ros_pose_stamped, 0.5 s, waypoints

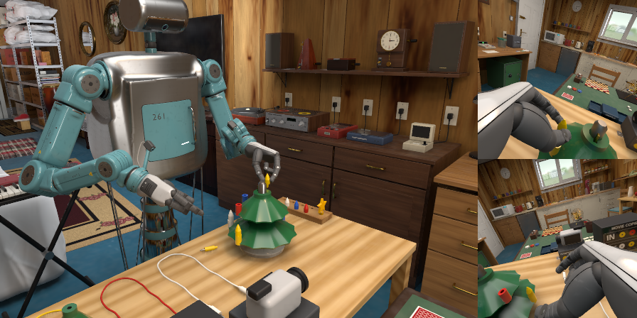R 477 -186 983, 31 76 -57, 93 -38 0, 41, tips 16 8 124, 15 86 125, 6 43 74. L 515 53 999, 53 -62 -58, -76 -65 0, 3, tips 16 -34 124, 16 -59 125, 7 -45 62. Base. Camera 1116 -676 1345, -67 68 -29, 72 70 -2
right_pose: {position: {x: 0.4767, y: -0.1861, z: 0.9829}, orientation: {x: -0.737, y: -0.495, z: -0.383, w: 0.257}}
right_gripper: {position: 0.0414}
right_thumb: {thumb_x: 0.0155, thumb_y: 0.0081, thumb_z: 0.1244}
right_index: {index_x: 0.0152, index_y: 0.0855, index_z: 0.1255}
right_middle: {middle_x: 0.0060, middle_y: 0.0435, middle_z: 0.0741}
left_pose: {position: {x: 0.5149, y: 0.0528, z: 0.9991}, orientation: {x: 0.808, y: -0.369, z: 0.418, w: 0.191}}
left_gripper: {position: 0.0032}
left_thumb: {thumb_x: 0.0160, thumb_y: -0.0340, thumb_z: 0.1238}
left_index: {index_x: 0.0163, index_y: -0.0591, index_z: 0.1246}
left_middle: {middle_x: 0.0067, middle_y: -0.0453, middle_z: 0.0623}
base: {forward: 0.0000, left: 0.0000, turn_left: 0.000}

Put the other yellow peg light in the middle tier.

right_pose: {position: {x: 0.4764, y: -0.1859, z: 0.9830}, orientation: {x: -0.736, y: -0.495, z: -0.383, w: 0.257}}
right_gripper: {position: 0.0417}
right_thumb: {thumb_x: 0.0155, thumb_y: 0.0082, thumb_z: 0.1244}
right_index: {index_x: 0.0152, index_y: 0.0856, index_z: 0.1255}
right_middle: {middle_x: 0.0060, middle_y: 0.0435, middle_z: 0.0735}
left_pose: {position: {x: 0.5144, y: 0.0521, z: 0.9904}, orientation: {x: 0.809, y: -0.371, z: 0.416, w: 0.188}}
left_gripper: {position: 0.0000}
left_thumb: {thumb_x: 0.0174, thumb_y: -0.0449, thumb_z: 0.1206}
left_index: {index_x: 0.0177, index_y: -0.0501, index_z: 0.1214}
left_middle: {middle_x: 0.0067, middle_y: -0.0453, middle_z: 0.0622}
